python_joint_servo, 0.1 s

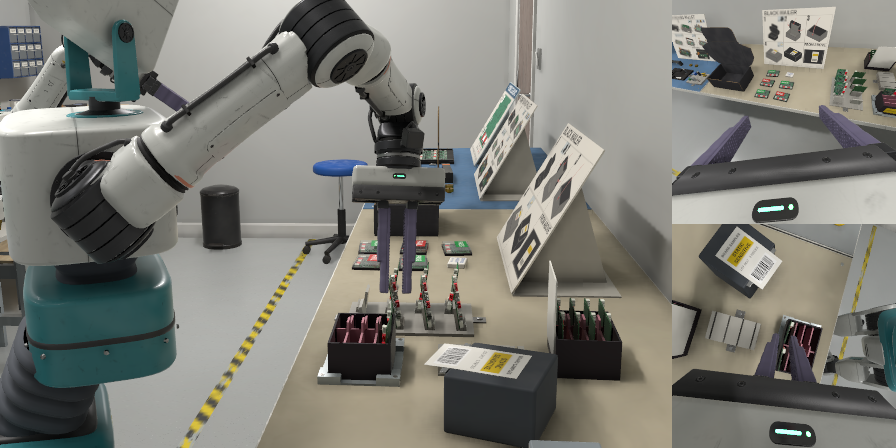R joints 128 10 -129 86 -50 87 162, 439 -135 123, -15 -29 -94, -95 31 6, 20. L joints 111 121 -41 140 -61 91 24, 264 387 316, 79 -5 -61, -6 -100 0, 128. Torso joints 311. Base. Camera 16 -1184 474, 30 93 -22, 95 -31 -2
right.servo_j([2.237, 0.178, -2.249, 1.508, -0.870, 1.525, 2.836])
right.gripper.move(0.020)
left.servo_j([1.941, 2.119, -0.712, 2.441, -1.061, 1.581, 0.415])
left.gripper.move(0.128)
torso.move(0.311)
base.move(0.000, 0.000, 0.000)

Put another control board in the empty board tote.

right.servo_j([2.219, 0.106, -2.204, 1.488, -0.968, 1.526, 2.643])
